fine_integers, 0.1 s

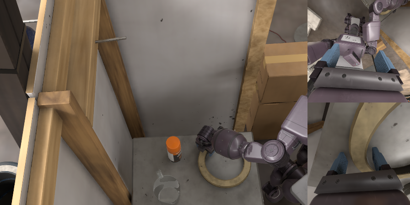R 546 -463 23, 0 0 -100, -22 97 0, 67. L 315 -44 834, 0 0 -100, 0 -100 0, 94. Camera 1047 86 1884, -21 -44 -87, -80 59 -10
54625,-46315,2255,-3547,31179,57,6700,31503,-4371,83385,31410,1,3,9400

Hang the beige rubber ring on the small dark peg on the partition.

54677,-46269,1320,-3550,31174,59,2700,31488,-4356,83383,31407,5,5,9400
